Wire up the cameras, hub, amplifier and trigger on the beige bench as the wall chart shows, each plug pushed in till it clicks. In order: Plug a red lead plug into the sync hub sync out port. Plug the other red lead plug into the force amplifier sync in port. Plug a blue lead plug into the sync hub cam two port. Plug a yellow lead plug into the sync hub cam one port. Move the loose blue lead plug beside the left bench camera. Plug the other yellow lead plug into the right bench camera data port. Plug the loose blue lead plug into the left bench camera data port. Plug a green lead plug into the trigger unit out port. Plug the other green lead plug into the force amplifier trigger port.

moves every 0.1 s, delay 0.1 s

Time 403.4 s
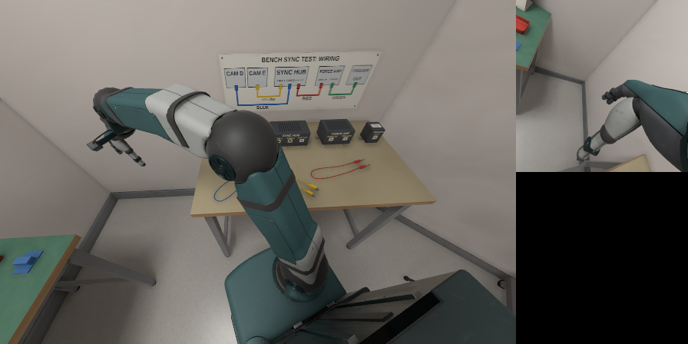C550 R392601351500600500414500552096t515488623i521606624m504606625e494540295 E477550

hold
Rm500498500
Ri498500500m500481499
Ri496500500m500456485
Ri495500500m501444462
Ri496500500m502457456
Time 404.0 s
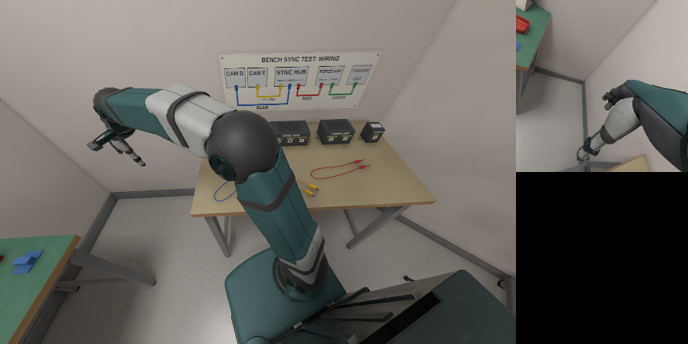C550 R392601351500600500414500552093t515488623i519606624m504586623e494540295 E477550

Rm502480467
hold
Rm501498493
Rm500500495
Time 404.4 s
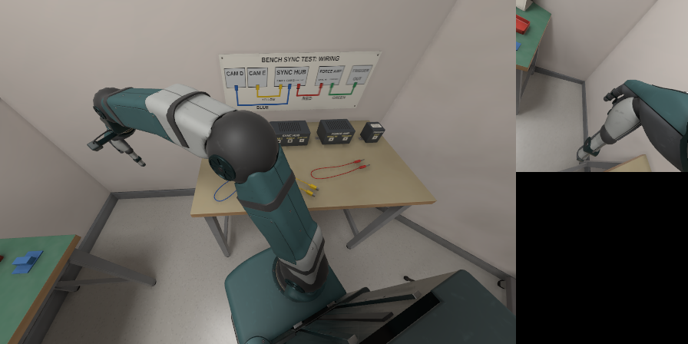C550 R392601351500600500414500552071t515488623i516605624m506544579e494540295 E477550

R500498500
R500493500e500493500
R500487500e500486500
R501480500e500480500
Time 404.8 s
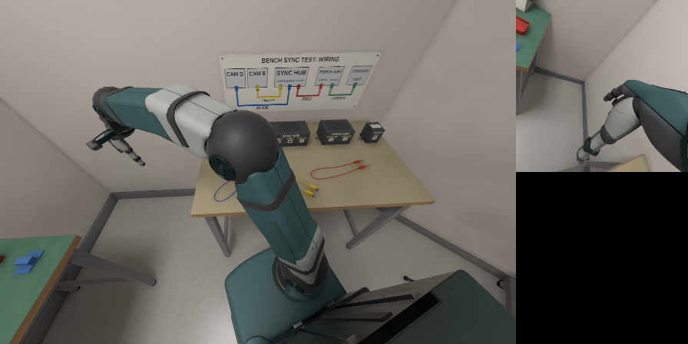C550 R392601351500600500414500552072t515488623i516605624m506544574e495541295 E477550

R501476500e500479500
R500473500e500478500
R500476500e500478500
R500477500e500478500
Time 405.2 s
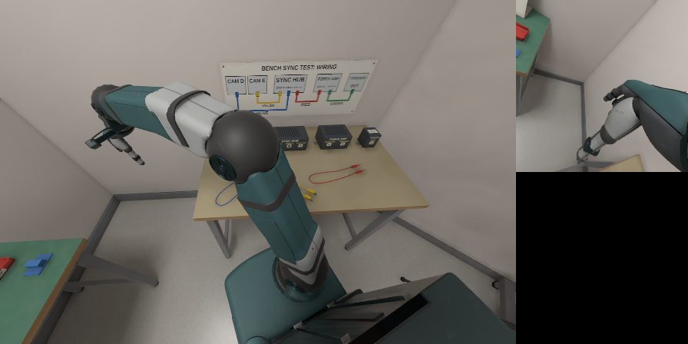C550 R392599351500600500414500552072t515488623i516605624m506544574e495541295 E477550

R500477500e500478500
R500477500e500478500
R500479500e500478500
R500479500e500478500
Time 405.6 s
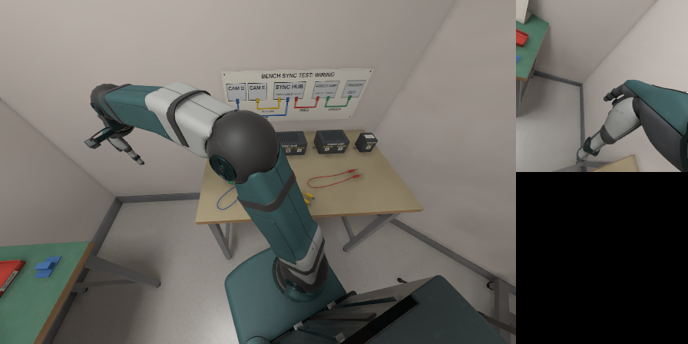C550 R392599351500600499414500552072t515488623i516605624m506544574e495540295 E477550

R500478500e500478500
R500478500e500478500
R500478500e500478500
R500479500e500478500
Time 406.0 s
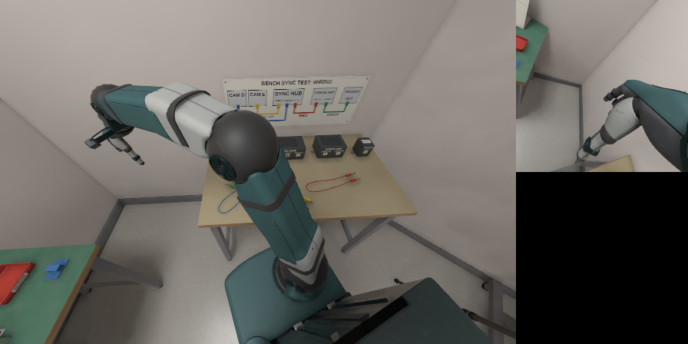C550 R392599351500600500414500552072t515488623i516605624m506544574e495540295 E477550

R500481500e500478500
R500485500e499479500
R500491500e500486500
hold
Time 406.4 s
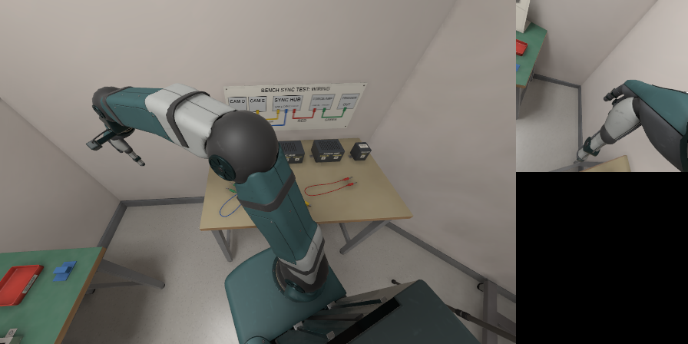C550 R392601351500600500414500552072t515488623i516605624m506544574e494541295 E477550

hold
hold
hold
hold
R511501502500501500500t500511501i500483501
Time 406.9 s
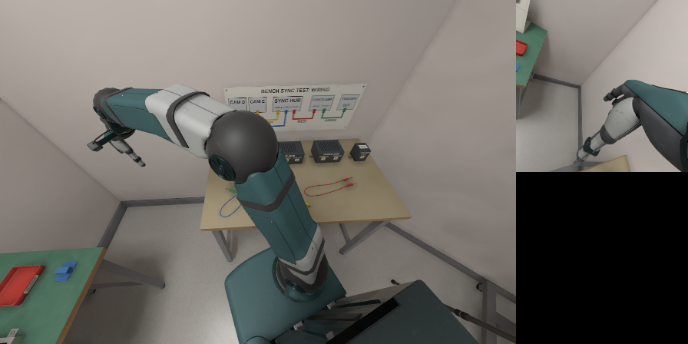C550 R392601351500600500414500552072t515488623i516605624m506544574e494540295 E477550

R523502503500503500500
R539503505500505500500t500513501i500485501
R550505507500506500500t500512500i500488500
R558506509500508500500t500513500i500487500
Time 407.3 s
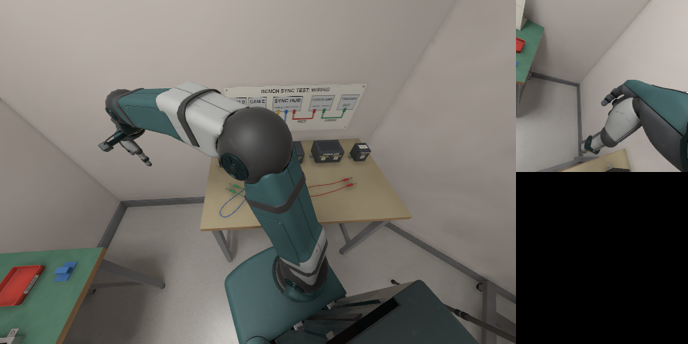C550 R400602352500600499416500555052t515499624i516589625m506544574e501537293 E477550

R564506509500509500500t500513500i500488500
R567506510500510500500t500512500i500488500
R568507510500511500500t500511500i500493500
R568507511500512500500t500509500i500495500
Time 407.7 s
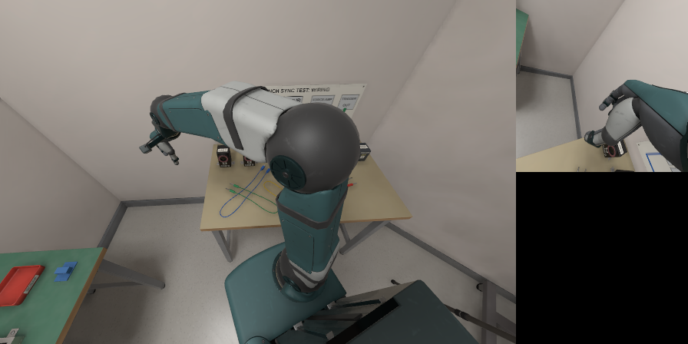C550 R425605356498600500424499565031t515513624i516575625m506544574e516532285 E477550

R568507511500513499500t500509500i500496500
R569508511500514499500t500505499i500490498m500500499
R569510512500514499500t500503500i499498500m500499500
R569511512501515499500t500507498i500493498m500500499
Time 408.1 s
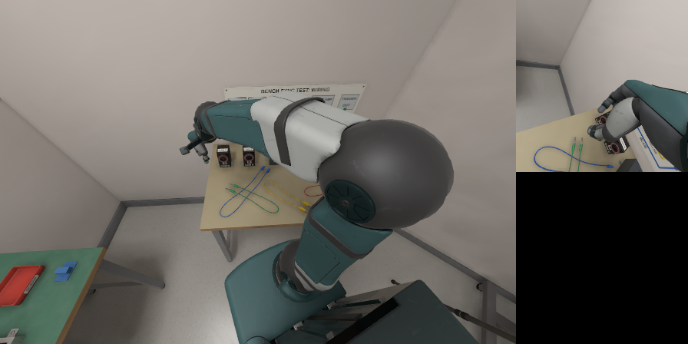C550 R449608359498600501435498576018t515523625i516569625m506544574e529530274 E477550

R569512512501516499500t501517496i502486496m500500497
R569514511500517499500t500502500i500498500m500501500
R569515511500518499500t500495502i499507502
R569517512500519499500m500500502
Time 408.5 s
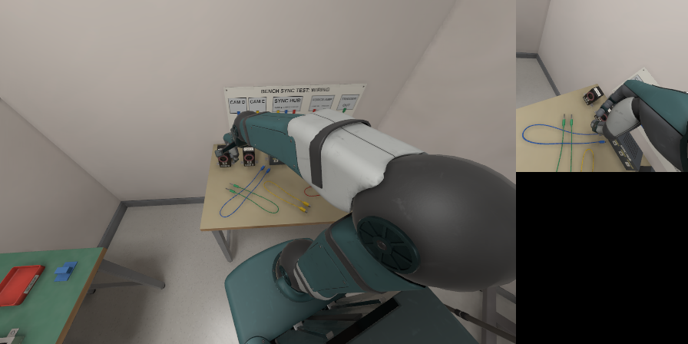C550 R479614364498600502456497590000t516535622i517556622m506544572e533531265 E477550

R570518512501519499500m500500501
R569519511501519499500
R569520510501520499500
R569522510500520499500
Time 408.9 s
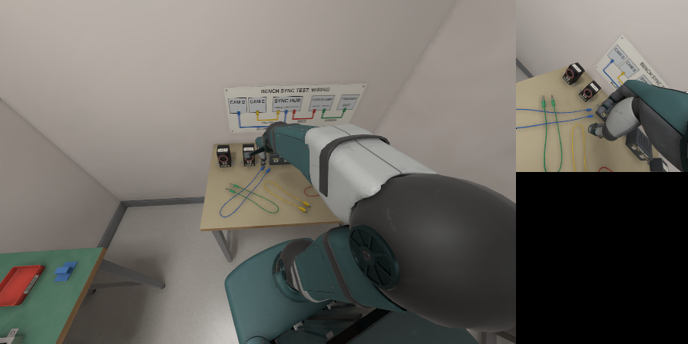C550 R505621368498600503482497598015t515526625i515567625m506544574e531532261 E477550

R569523510500519499500
R569524510501518498500
R569526509501518498500
R568527508501517499500
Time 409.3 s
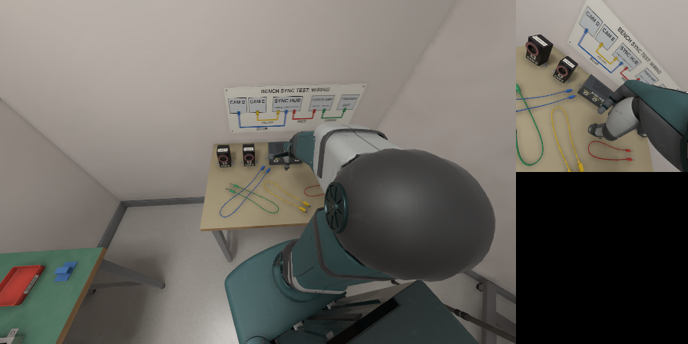C550 R531631373499600503509497600015t515525625i515567625m506544574e527531268 E477550

R568527508501517499500
R567527507500516499500
R567527507500515499500
R567527507501514498500
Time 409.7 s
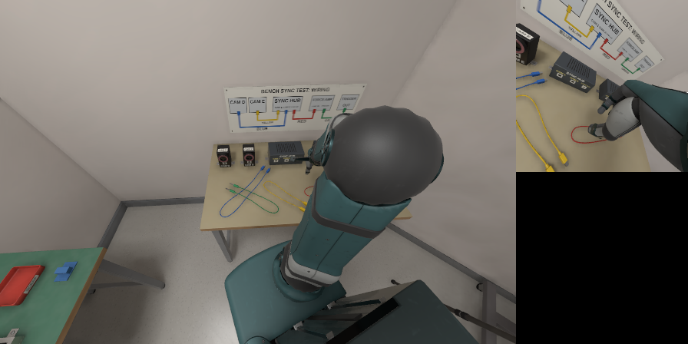C550 R557642377500600504532496595015t515525625i515567625m506544574e531531284 E477550

R566527507501513498500
R560525506501511499500
R553521505501510499500
R540516504501507499500
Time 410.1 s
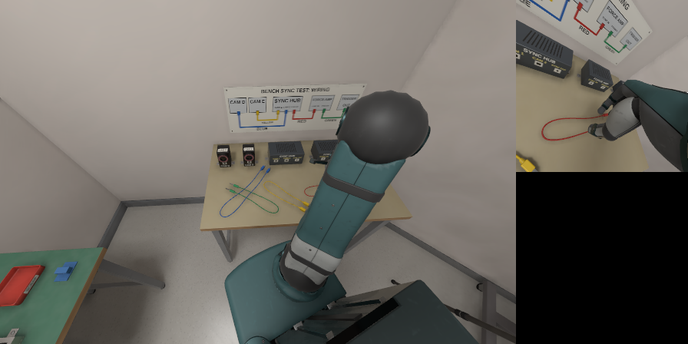C550 R581653380502600504549496587015t515525625i515567625m506544574e541535300 E477550

R528511502500504499500
R516506501500502499500
hold
hold
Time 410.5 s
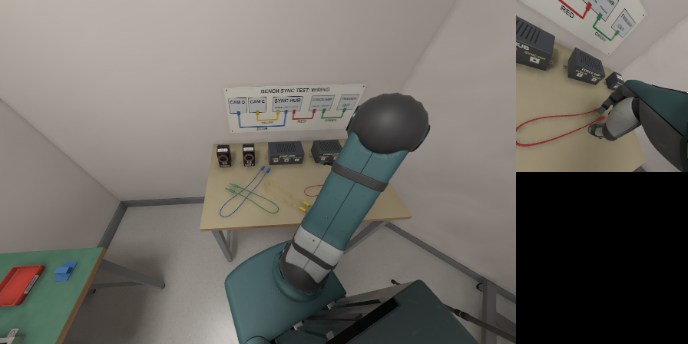C550 R593658382502600504555495583015t515525625i515567625m506544574e548539306 E477550

hold
E498499
E481494
E452484
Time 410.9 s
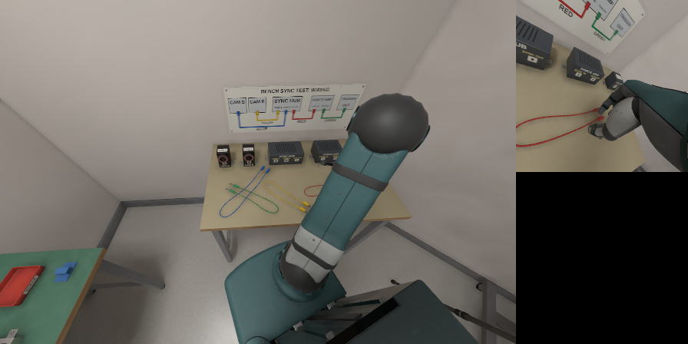C550 R593658382503600504555495584015t515525625i515567625m506544574e548539306 E476550

E421473
E402466
E403466
E426474
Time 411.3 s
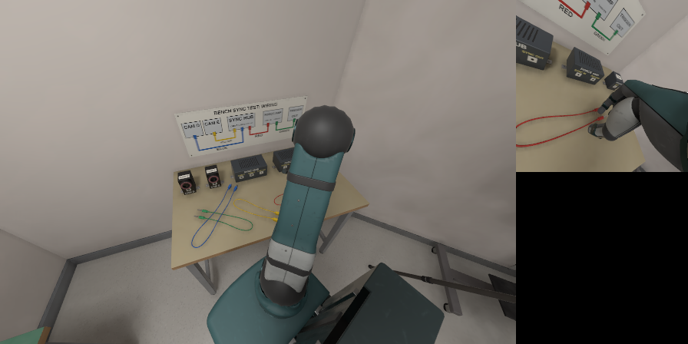C544 R542660402501600505527495596015t515525625i515567625m506544574e522541316 E459543

hold
hold
hold
hold
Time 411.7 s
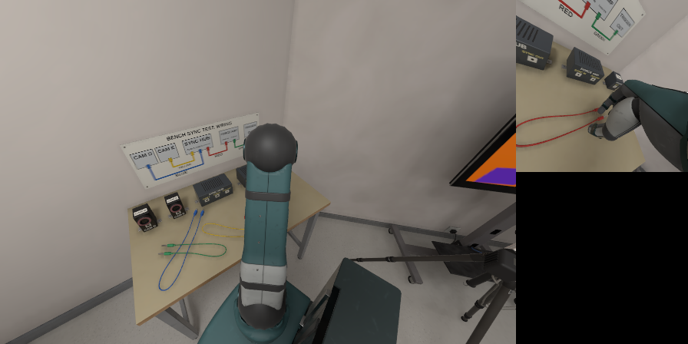C540 R508661406500600505507495600015t515525625i515567625m506544574e505543318 E447539

hold
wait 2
R503504509501495496500
R506510520502490491500
R509517533503484485500
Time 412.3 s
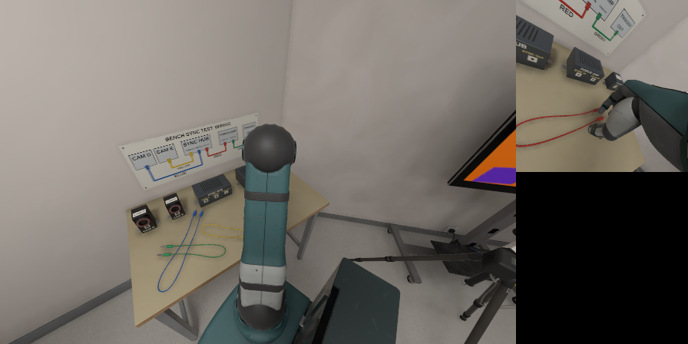C540 R507662407502600506504494600015t515525625i515567625m506544574e505543319 E447539

R512523542504479480500
R514531548505476476500
R514536549505475475500
R513537544505478476500
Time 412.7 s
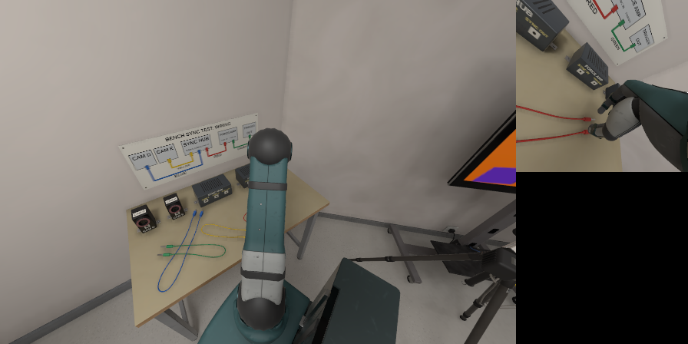C540 R513671424526596515475492596015t515525625i515567625m506544574e506553334 E447539

R511534537504482479500
R509527527503487485500
R506518519503491489500
R503509510502495494500
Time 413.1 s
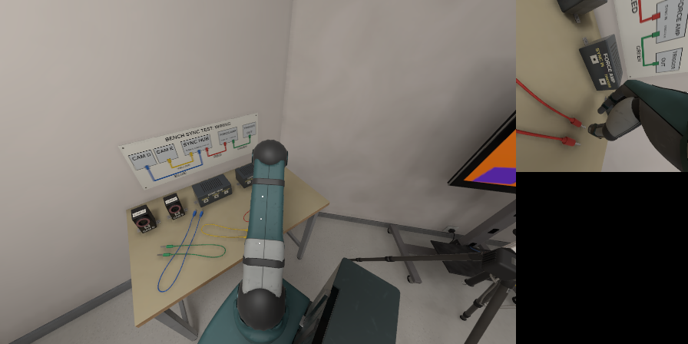C540 R518685440546584529449499586015t515525625i515567625m506544574e507568348 E447539

hold
hold
hold
hold
R502507498504498497500
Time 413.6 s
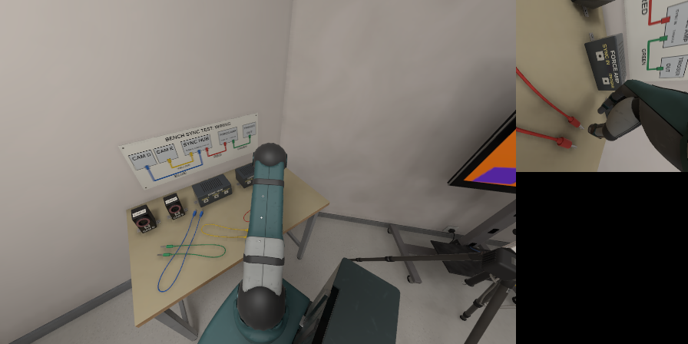C540 R519687443549581532445500583015t515525625i515567625m506544574e508571351 E447539

R504514496507496493500
R506521495509494490500
R506522495510494490500
R505521496508496492500
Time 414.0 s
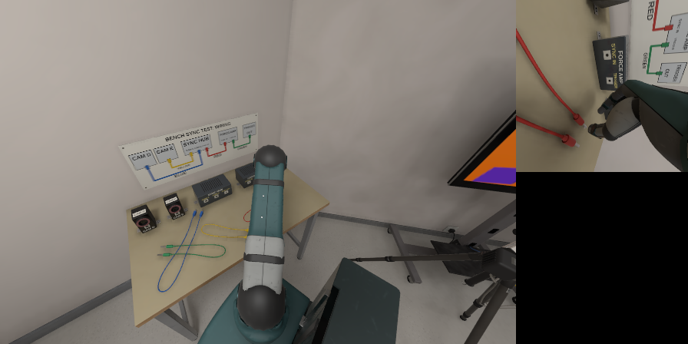C540 R520690442552576539441498581015t515525625i515567625m506544574e508575353 E447539

R503518497505498495500
R502515499
R501513499
R500508500
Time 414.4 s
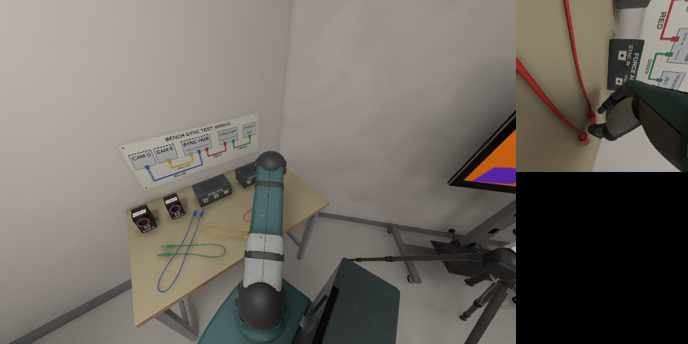C540 R522698441557566549437496578015t515525625i515567625m506544574e509582357 E447539

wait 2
Rt502500500
R499501500500500500500
R499502500
R499503500t503500500
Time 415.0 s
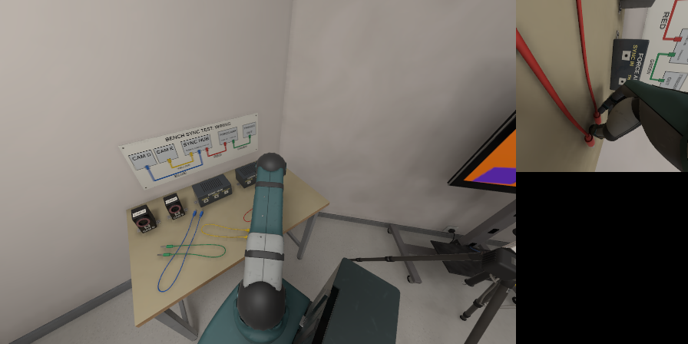C540 R522701441557565549437496578015t514526625i515567625m506544574e509584358 E447539

hold
R500503501t504500500
Rt505500500
hold
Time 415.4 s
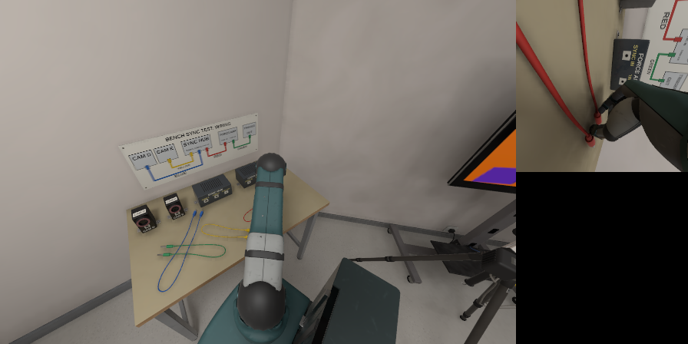C540 R522701441557565550437496578014t513526624i515567625m506544574e509584358 E447539

hold
R499501502t506500500i500501500
R499499503t504504500i500495500
Rt502504500
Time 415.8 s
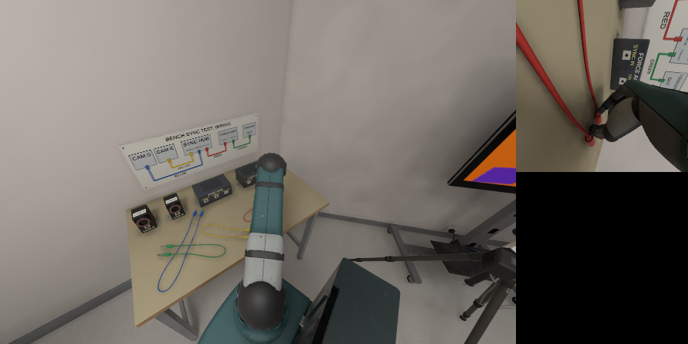C540 R523701441557565549437497578015t514526624i515568626m506544574e509584358 E447539

Ri500494500
Rt501504500i501494500
Rt501504500i501494500
Ri501494500
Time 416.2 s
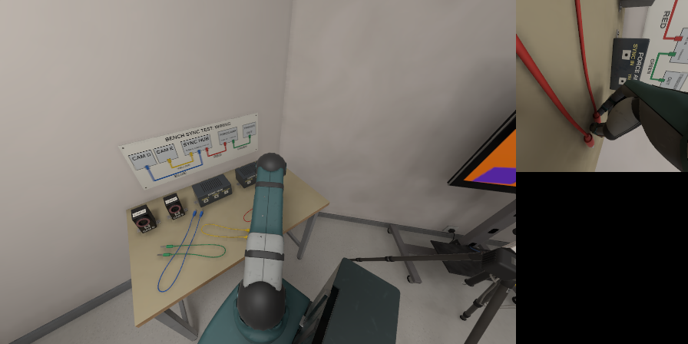C540 R522701441557565549437497578008t514530624i516561626m506544574e509584358 E447539

Rt501504500i501494500
Rt501500500i500498499
Rt501504499i501494498
Rt501508497i501491496m500500497
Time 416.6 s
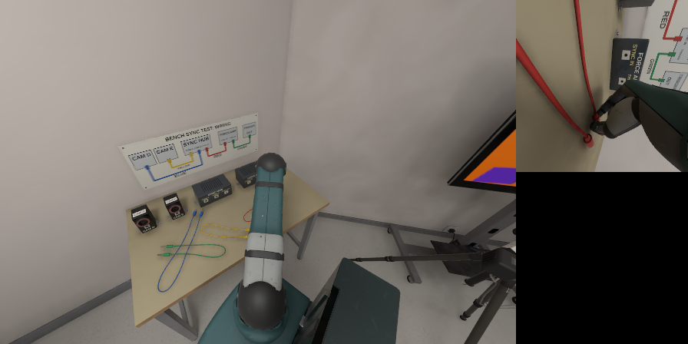C540 R522701442557565549437496578005t514531624i516557626m506544574e509584358 E447539

Rt501508498i501492497
Rt501505499i501496499m500500497
Rm500500497
Rm500500497
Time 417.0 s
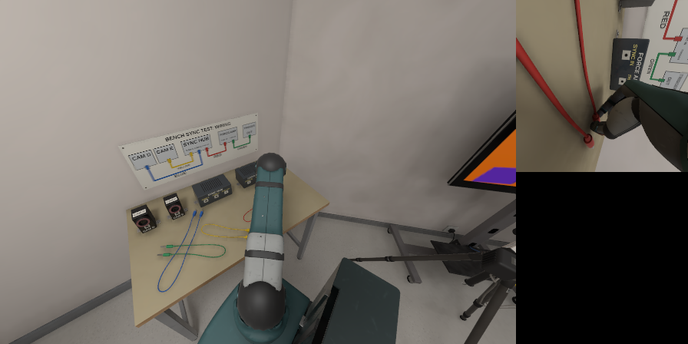C540 R522701442557565549437496578003t514532624i516557625m506544571e509584358 E447539

Ri500495498m500500497
R500499500t501507498i501492497m500500497
R500491500t501509498m500500497
R497481499500499499500t501507498i501493498m500500497
R486478494498494494500m500500497
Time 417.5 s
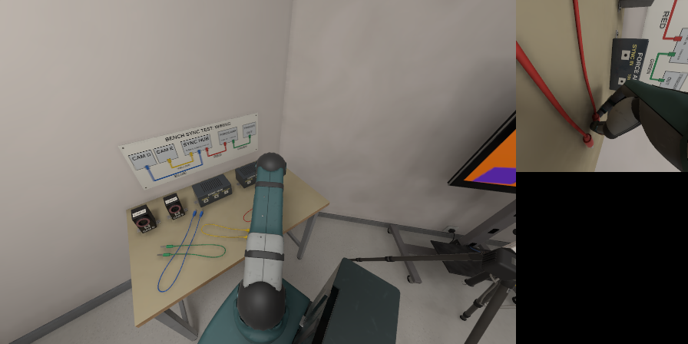C540 R522700441557566549437497578003t515532624i516556625m506544567e509583357 E447539

R474481488496488488500
R463485484494482483500m500501498
R457489481494479481500
R455492480494478480500t501509498i502491497
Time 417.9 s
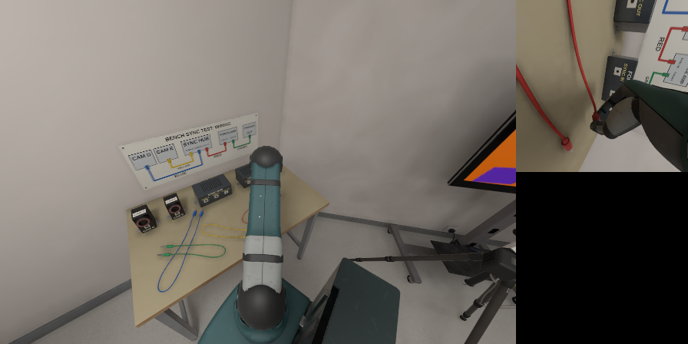C540 R513691437558559556426510567003t515532624i516556626m506545564e504574353 E447539

R454494479495477480500t501510497i502490496
R454496479496476480500t501512496i502488495
R454498479496475480500t501513496i502487495
R454501479497475480500t501515495i502485494
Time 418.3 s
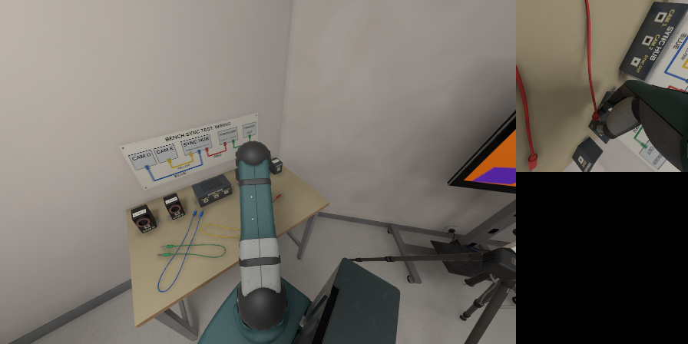C540 R494688429553547571415537538003t515532624i516556625m506545563e494568348 E447539

R454504479498474480500t502516495
R454508479498474481500m500500499
R455509480498474481500
R457510481499475482500
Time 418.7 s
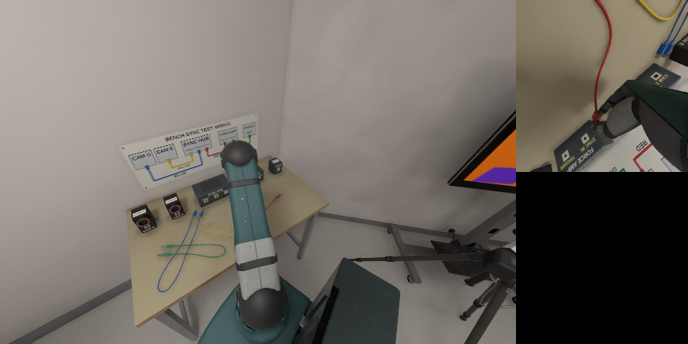C540 R475689421535536586422562506003t515533624i516556625m506545563e485567345 E447539

R460509482500476484500
R468507486501481488500
R478505490501487492500
R488502495500493496500t501513496i502487495
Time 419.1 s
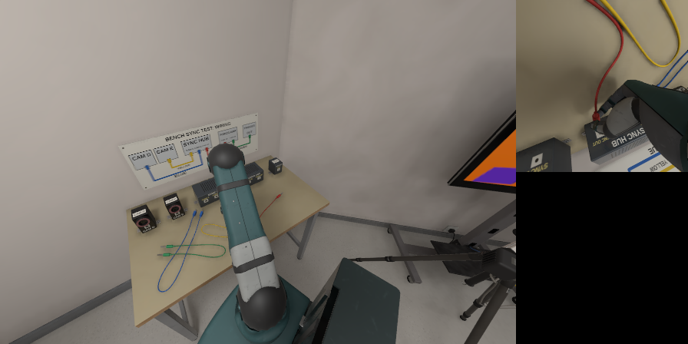C540 R459692414512530595440578483003t515533624i516556625m506545563e477568344 E447539

R495501498t501508498i502492497
Rt500506499i501494498
hold
hold
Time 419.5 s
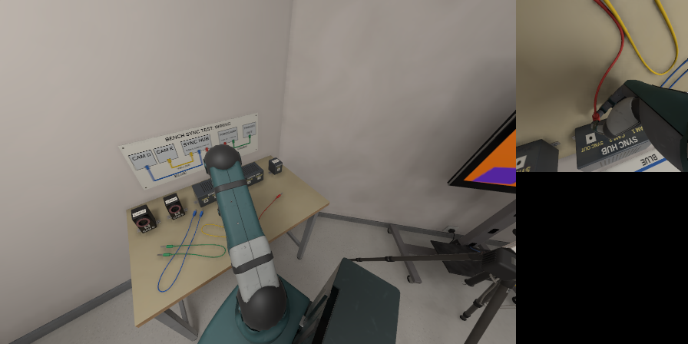C540 R455693412508530595445581479003t515532624i516556625m506545562e475568344 E447539

R501500508499499498500t501507498
R502501517499499497500
R502502522499499497500
R501502520499499497500
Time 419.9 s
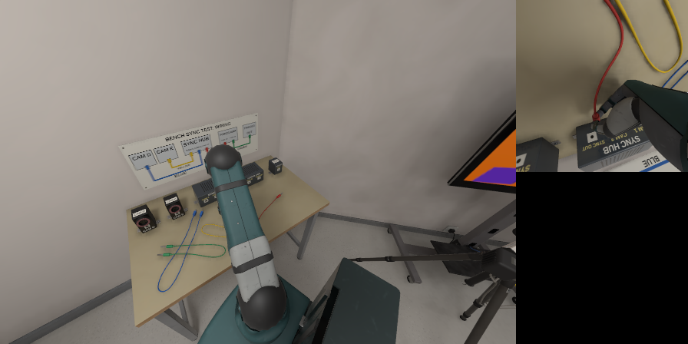C540 R455693415508530595446581478004t515532624i516557625m506545562e476569344 E447539

R498500516
R496499512
R497500506
hold
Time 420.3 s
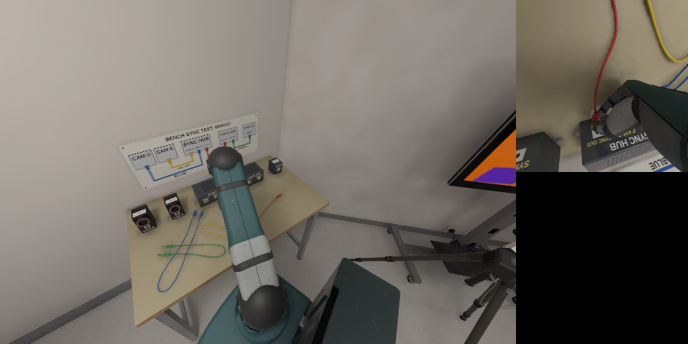C540 R455694423507531595449583477003t515532624i516557625m506545562e476571346 E447539

R500500500
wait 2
R499500502
R498501503
R497501504500499500500
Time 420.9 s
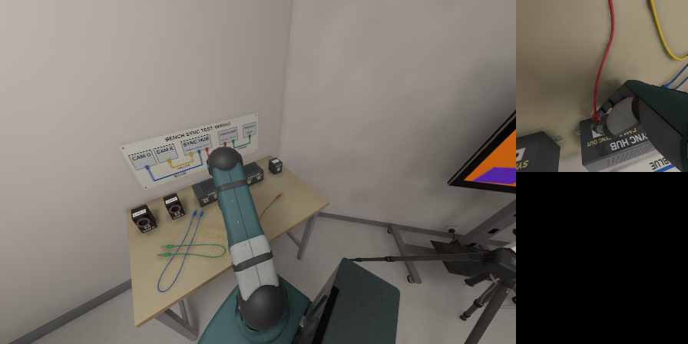C540 R454694423508531595449583477003t515532624i516557625m506545562e476572346 E447539

R497500504
R498500504
R498500503
hold
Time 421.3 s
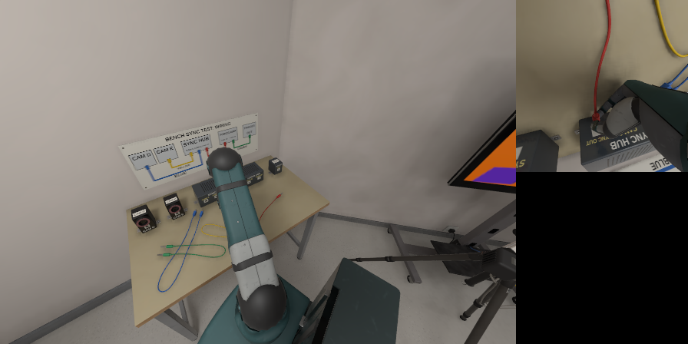C540 R453694425507531595449583477003t515532624i516557625m506545562e475573347 E447539

R499500501
hold
hold
R500499501t499508497i501492497
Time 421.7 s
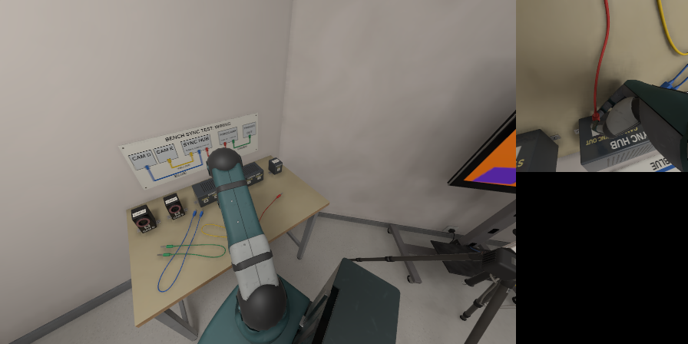C540 R453694426507531595449583477003t515532624i516557625m506545562e475573347 E447539

R500497502500500500500t500510497i502489497
R499497504i502489496
R498499504t500511497
R498500504t501511497i502489496
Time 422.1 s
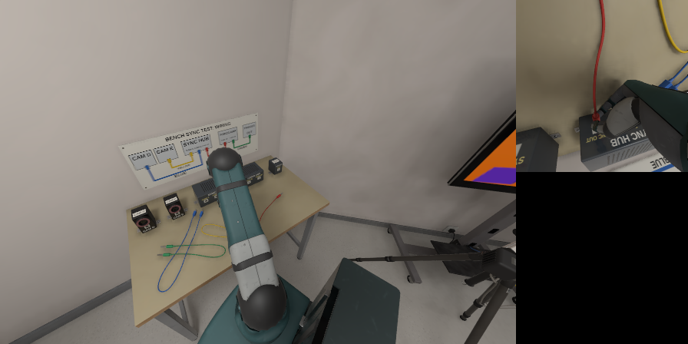C540 R453693427507531595449583477003t514533624i516556625m506545562e475573347 E447539

R497500505t501513496i502488495
R497499506t501515495i502486494
R496499506t501518494i502483493
R497500504t502520493i503481492
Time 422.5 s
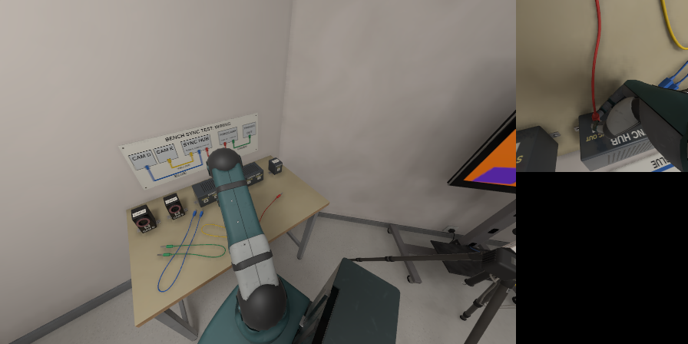C540 R452693428507531595449583477003t515533624i517556625m506545562e475573347 E447539

Rt502522492i504479491
Rt502525490i504476489
hold
R499499503t503528488i505473486
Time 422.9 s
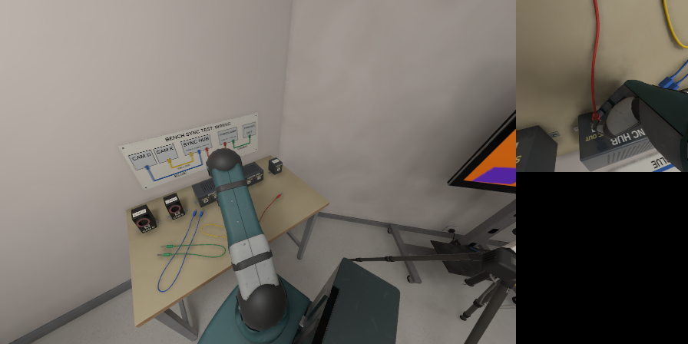C540 R451693428507531595449583476002t515533624i517555625m506545562e475574347 E447539

R498499505t504531486i505470483
R497499507i505469483
R496498508
R496498509t504532485
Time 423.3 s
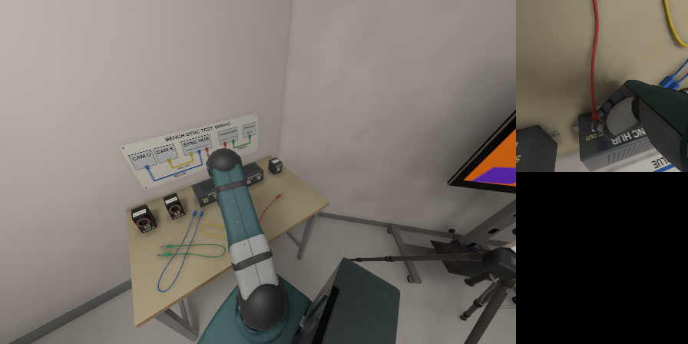C540 R451693429507531595449583476001t515534623i516555625m506545562e475574348 E447539

R495498508501499500500
R495498508
R496498507
R497497506
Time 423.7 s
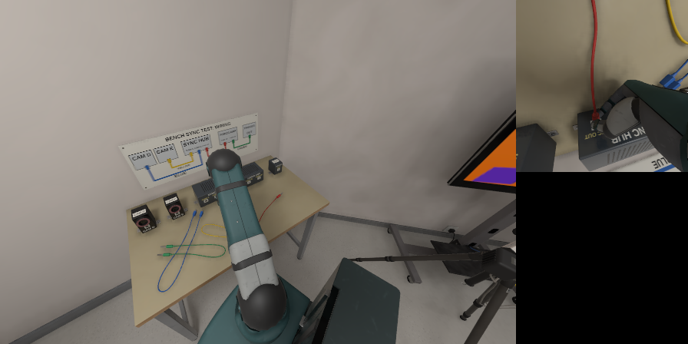C540 R450693430507531595450583476001t515534623i516555625m506545562e475574348 E447539

R498497506
R499497507
R499498507
R498499507
R497499506
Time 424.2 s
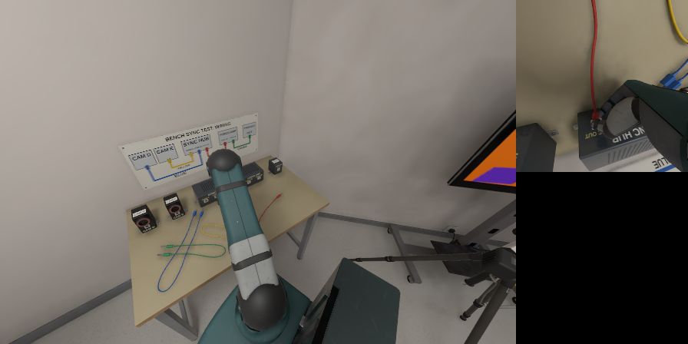C540 R450693431507532595450583476001t515534623i516556625m506545562e475575348 E447539

R497498505
hold
hold
R497498506
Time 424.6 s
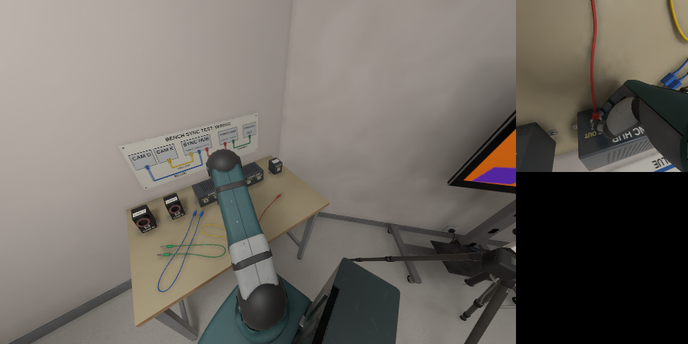C540 R450693431506531595450583476001t515534623i516556625m506545562e474575348 E447539

R496498508
R496498508
R496498508
R496498508
